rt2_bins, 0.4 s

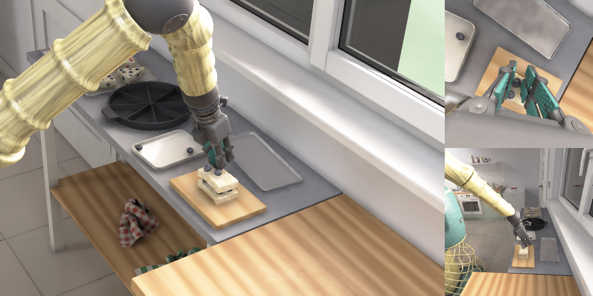R 732 -290 100, 36 0 -93, 0 -100 0, 20. Base. Camera -395 -1335 1105, 62 57 -54, 70 -71 5

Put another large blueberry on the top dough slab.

0 128 128 131 128 127 128 197 128 128 128
